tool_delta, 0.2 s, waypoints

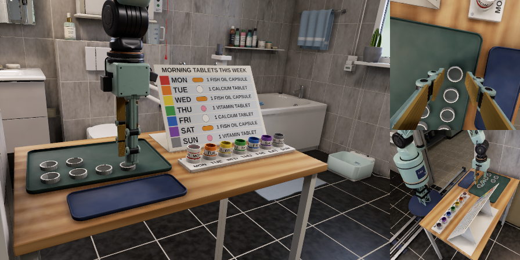R -166 303 728, 0 100 0, 51 0 -86, 54. Camera 356, 2 30 95, 100 -6 0

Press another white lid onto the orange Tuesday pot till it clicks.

R500500510500499500500
